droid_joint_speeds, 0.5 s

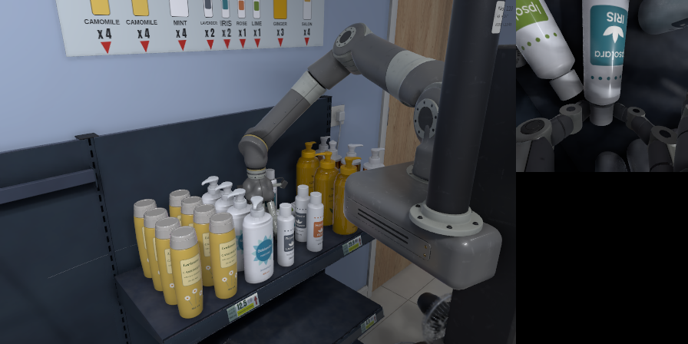R joints 15 69 40 91 -70 53 -135, 611 141 32, -6 1 -100, -99 16 6, 26, tips 0 -27 176, 30 116 165, 0 23 178, -30 119 162. Torso joints 892. Base. Camera -368 568 601, 86 -38 -33, -41 -91 -3

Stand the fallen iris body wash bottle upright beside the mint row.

[0.00, 0.00, 0.00, 0.00, 0.00, 0.00, 0.01, 0.93, 0.000, 0.000, 0.000, 0.000, -0.017, 0.011, 0.000, 0.001, 0.002, 0.000, -0.023, 0.015, 0.000, 0.000, 0.000, 0.000]
